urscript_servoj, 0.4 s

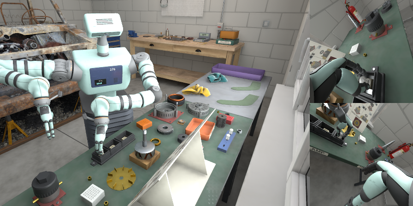R joints -26 99 35 144 85 -73 82, 375 -321 114, -12 0 -99, 99 0 -12, 81, tips 13 -10 103, 18 89 104, 3 90 105. L joints 85 12 -66 84 65 -100 104, 529 -138 46, -2 -2 -100, -97 23 2, 10, tips 12 -27 104, 22 -47 105, 9 -52 105. Torso joints 142. Base. Camera 1235 -213 606, -81 39 -43, 43 90 1
servoj([-0.4483, 1.7199, 0.6134, 2.5194, 1.4890, -1.2767, 1.4316]) # right
rq_move(0) # right
set_thumb([0.013, -0.010, 0.103]) # right
set_index([0.018, 0.089, 0.104]) # right
set_middle([0.003, 0.090, 0.105]) # right
servoj([1.4898, 0.2029, -1.1546, 1.4701, 1.1296, -1.7461, 1.8190]) # left
rq_move(223) # left
set_thumb([0.012, -0.027, 0.104]) # left
set_index([0.022, -0.047, 0.105]) # left
set_middle([0.009, -0.052, 0.105]) # left
set_torso([0.142])
set_base([0.000, 0.000, 0.0000])

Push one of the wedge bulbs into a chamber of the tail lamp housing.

servoj([-0.4493, 1.7219, 0.6092, 2.5204, 1.4835, -1.2743, 1.4341]) # right
servoj([1.4906, 0.2059, -1.1517, 1.4706, 1.1323, -1.7478, 1.8169]) # left
rq_move(213) # left
set_thumb([0.012, -0.026, 0.104]) # left
set_index([0.022, -0.049, 0.105]) # left
set_middle([0.008, -0.054, 0.105]) # left
